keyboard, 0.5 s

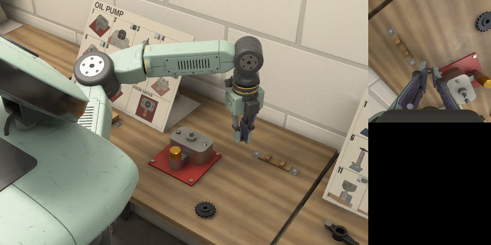R 152 812 982, 1 100 0, -91 1 -42, 11. Base. Camera 914, 0 62 79, 100 0 0

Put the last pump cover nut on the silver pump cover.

> a82 f2 w8 q41 x10
